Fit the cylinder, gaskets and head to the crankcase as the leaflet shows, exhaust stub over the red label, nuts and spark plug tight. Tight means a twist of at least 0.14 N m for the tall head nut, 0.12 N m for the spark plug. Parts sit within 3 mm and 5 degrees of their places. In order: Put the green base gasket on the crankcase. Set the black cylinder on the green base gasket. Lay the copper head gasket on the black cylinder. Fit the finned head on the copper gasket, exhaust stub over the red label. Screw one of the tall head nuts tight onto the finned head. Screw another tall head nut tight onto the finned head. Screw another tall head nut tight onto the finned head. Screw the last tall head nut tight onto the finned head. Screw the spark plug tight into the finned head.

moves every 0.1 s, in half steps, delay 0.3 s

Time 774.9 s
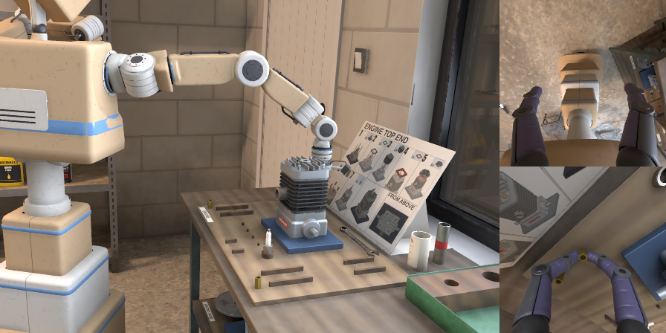C516 R557624592500600499456499410008t500488646i500512646e502525585 L380580651500600500598500482126t500575646i500426647e327502658

R486386476500416500500
R483386465500404500500
R478384456499396502500
R475388450499394502500
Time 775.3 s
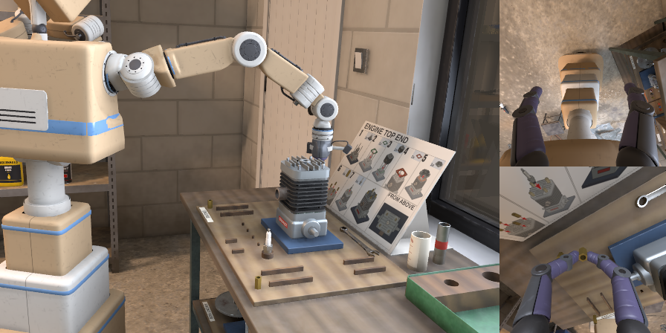C516 R556607591501600500483500401008t500488646i500512646e500512585 L380580651500600500598500482126t500575646i500426647e327502658

R471394445499394502500
R469398440499396502500
R470402433499396502500
R470410426499398502500
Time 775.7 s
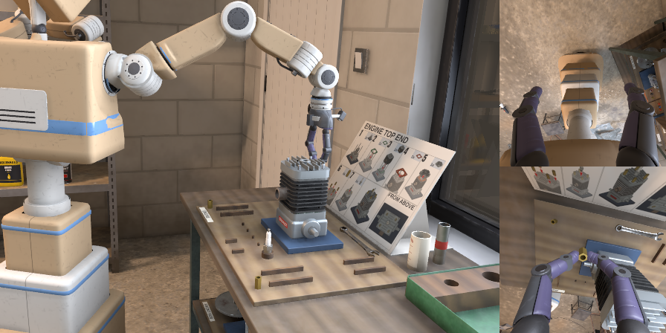C516 R552584582501600500554500416008t500488646i500512646e493495583 L380580651500600500598500482126t500575646i500426647e327502658

R473446421499424502500
R477480421499450502500
R485516444499474502500
R492534473
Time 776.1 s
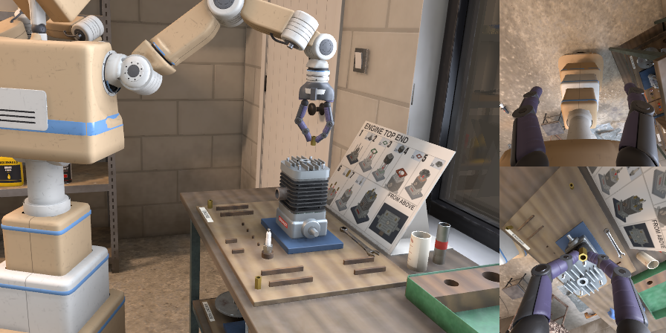C516 R546565566501600500597499476008t500488646i500512646e485484578 L380580651500600500598500482126t500575646i500426647e327502658

R495526493
hold
hold
hold
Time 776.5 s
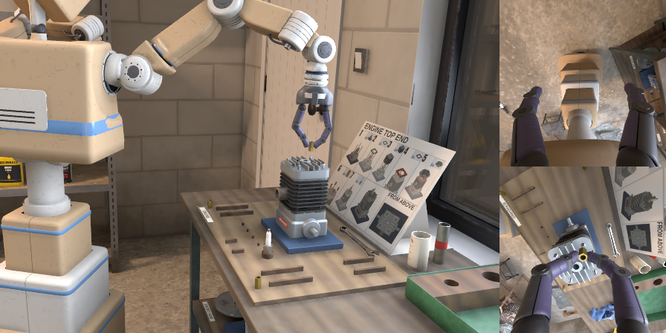C516 R544570559500600500599500487008t500488646i500512646e487486576 L380580651500600500598500482126t500575646i500426647e327502658

hold
hold
R500500500
R500500500
hold
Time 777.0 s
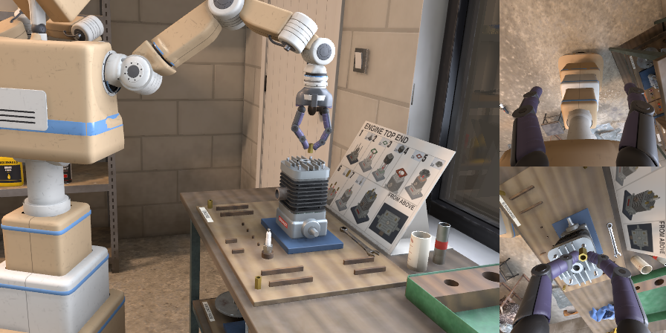C516 R544570559500600500599500487008t500488646i500512646e487486577 L380580651500600500598500482126t500575646i500426647e327502658

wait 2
R498500499
R498502499
R498506499
R496506498
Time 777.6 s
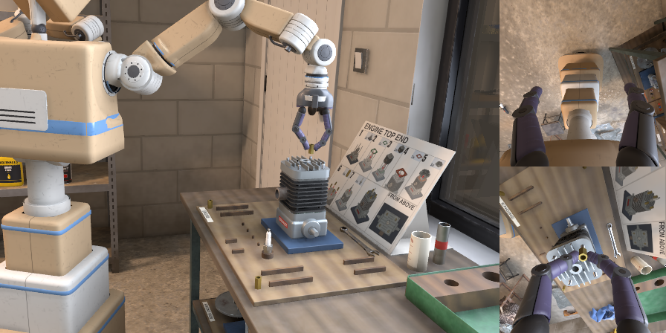C516 R544570559500600500599500487008t500488646i500512646e487487577 L380580651500600500598500482126t500575646i500426647e327502658

R496508500
R496508498
R496508498
R496506498
